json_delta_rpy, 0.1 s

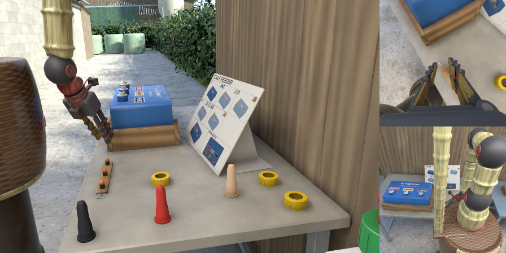R 357 92 877, 30 43 -85, 81 -59 -1, 32. Camera 381 -933 1197, 25 92 -29, 96 -27 -4

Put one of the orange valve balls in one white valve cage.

{"arm": {"position": {"x": -0.7, "y": -0.3, "z": -7.5}}}
